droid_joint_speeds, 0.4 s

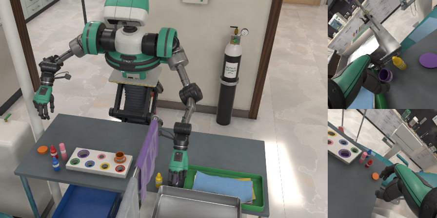R joints 29 55 -11 122 46 -88 32, 492 -287 160, 0 0 -100, 100 0 0, 40, tips 15 19 125, 24 74 125, 6 75 125, -10 40 66, -21 39 59. L joints 52 31 -21 63 36 -65 2, 675 358 49, 0 1 -100, -100 -1 0, 54, tips 15 -12 124, 24 -81 125, 6 -81 125, -10 -40 66, -22 -39 60. Torso joints 258. Base. Camera 1620 497 1115, -79 -16 -59, -20 98 1

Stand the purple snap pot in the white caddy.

[0.00, 0.00, 0.00, 0.00, 0.00, 0.00, 0.00, 0.59, 0.000, 0.000, 0.000, 0.000, 0.000, 0.000, 0.000, 0.000, 0.000, 0.000, 0.000, 0.000, 0.000, 0.000, 0.000, 0.00, 0.00, 0.00, -0.01, 0.00, 0.01, 0.00, 0.51, 0.000, -0.010, 0.000, -0.002, 0.009, 0.000, 0.000, 0.009, 0.000, 0.000, 0.000, 0.000, 0.000, 0.000, 0.000, 0.000, 0.000, 0.000, 0.000]
